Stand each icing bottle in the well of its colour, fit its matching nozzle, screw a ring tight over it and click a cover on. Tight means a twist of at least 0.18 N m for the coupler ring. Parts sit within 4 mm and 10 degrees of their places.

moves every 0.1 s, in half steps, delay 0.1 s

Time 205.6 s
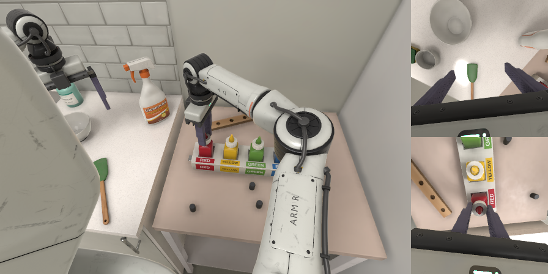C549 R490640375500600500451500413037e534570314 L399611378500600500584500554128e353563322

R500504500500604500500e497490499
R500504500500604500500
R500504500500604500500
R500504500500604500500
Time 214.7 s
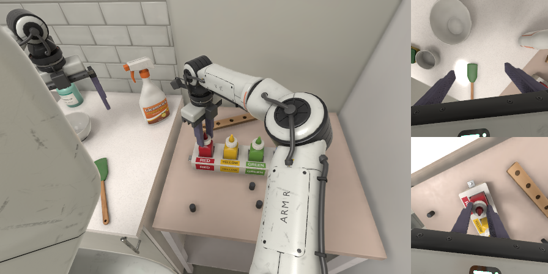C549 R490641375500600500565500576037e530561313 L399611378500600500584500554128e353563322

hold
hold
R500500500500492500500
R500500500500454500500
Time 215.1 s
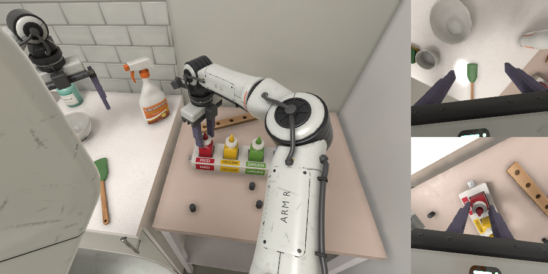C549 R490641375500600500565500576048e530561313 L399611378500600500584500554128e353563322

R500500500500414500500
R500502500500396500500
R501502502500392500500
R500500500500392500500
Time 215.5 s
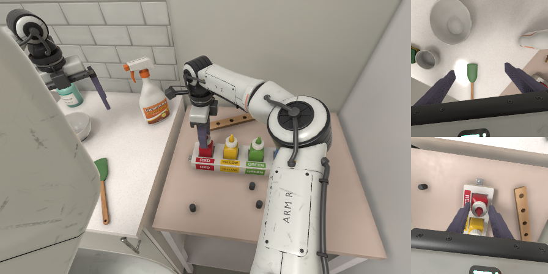C549 R490642375500600500506500600048e531563313 L399611378500600500584500554128e353563322

R500500500500394500500
R500500500500394500500e501506502
R500500500500392500500
R500500500500392500500
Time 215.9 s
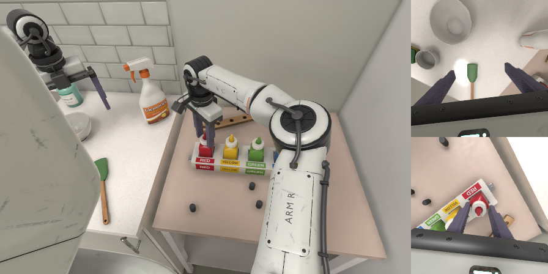C549 R490641375500600500431500573048e532566314 L399612378500600500584500554128e353563322

R502500499500392500500
R500500500501392502500
R500500500500392500500
R500500500500394500500
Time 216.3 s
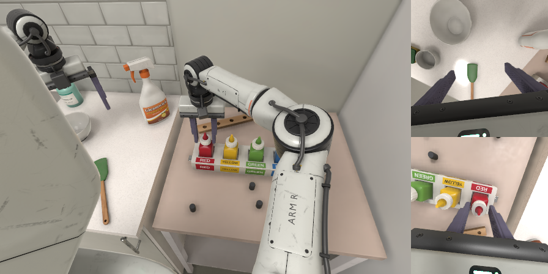C549 R490641375500600500400500499048e533568314 L399611378500600500584500554128e353563322

R500500500500394500500
R500500500500392500500
R500500500500392500500e500500500
R500500500500394500500
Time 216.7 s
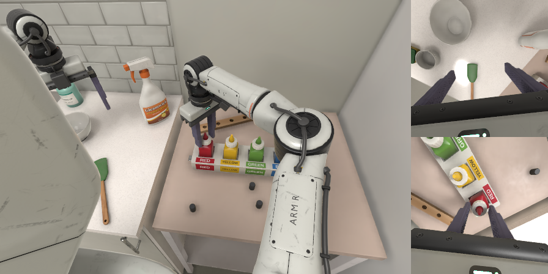C549 R490641375500600500433500426048e534570314 L399611378500600500584500554128e353563322

R500500500500394500500
R500500500500392500500
R500500500500392500500
R500500500500392500500
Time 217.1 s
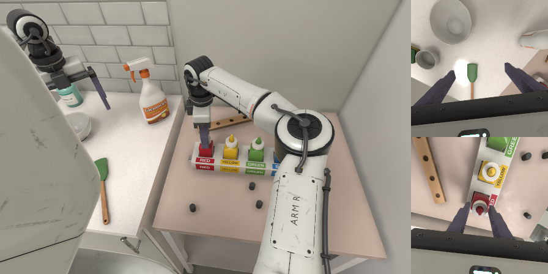C549 R490641375500600500508500400048e534571314 L399611378500600500584500554128e353563322

R500502500500392500500
R500500500500392500500
R500500500499394498500
R500500500499394498500
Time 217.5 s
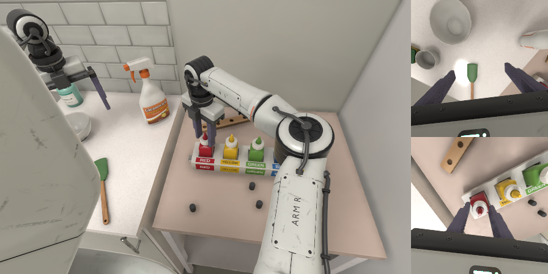C549 R490641375500600500579500438048e535573314 L399611378500600500584500554128e353563322

R500500500500400500500
R500500500500438500500
R500500500500478500500
hold
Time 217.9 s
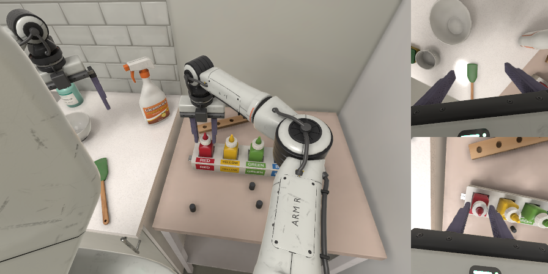C549 R490641375500600500600500492048e535575314 L399611378500600500584500554128e353563322

R500500500500502500475
hold
R500500500500500500500
hold
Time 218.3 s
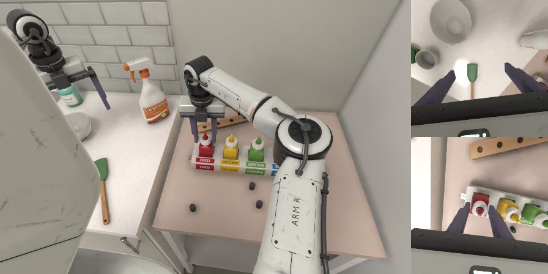C549 R490641375500600500600500492048e535575314 L399611378500600500584500554128e353563322

hold
hold
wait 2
R500500500500546500500e499488498
R500500500500592500500
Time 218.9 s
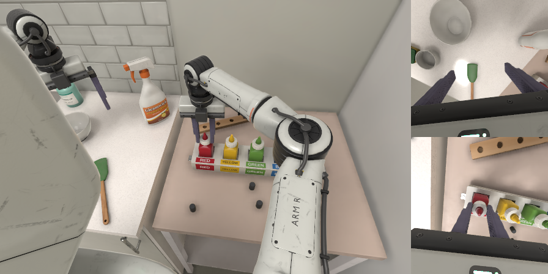C549 R490641375500600500600500492036e535575314 L399611378500600500584500554128e353563322

R500500500500606500500
R498500501500606500500
R498500501500606500500
R498500501500606500500
